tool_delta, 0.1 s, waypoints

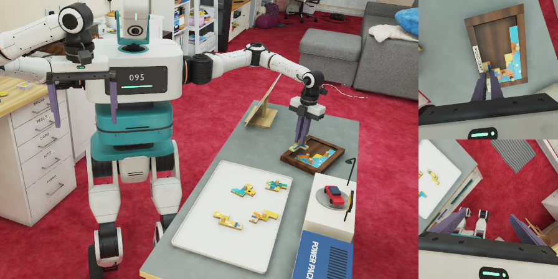R -286 478 898, 0 100 0, -96 0 -28, 128. L 417 747 1341, 0 100 -1, 72 0 -69, 11. Base. Camera 825, 4 50 87, 100 -7 0

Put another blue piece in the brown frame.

R500501500 L507500515500501498489
